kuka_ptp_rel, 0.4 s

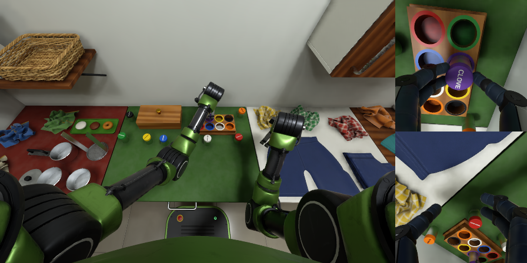R joints 14 2 136 -16 -95 -160, 461 -340 952, 10 0 -99, -76 64 -8, 59, tips 0 -39 146, 12 37 147, -12 37 147. L joints -30 36 73 -19 -74 -150, 665 -70 885, 0 0 -100, 100 1 0, 33, tips 0 24 145, 12 -25 146, -12 -26 146. Torso joints 573. Base. Head 0 57. Camera 104 -1 1565, 54 0 -84, 0 -100 0

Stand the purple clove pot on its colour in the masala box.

R: GRIP(59.7)
L: PTP_REL {A1 0.01, A2 -0.22, A3 -0.68, A4 -0.09, A5 0.85, A6 0.31}
L: GRIP(18.0)
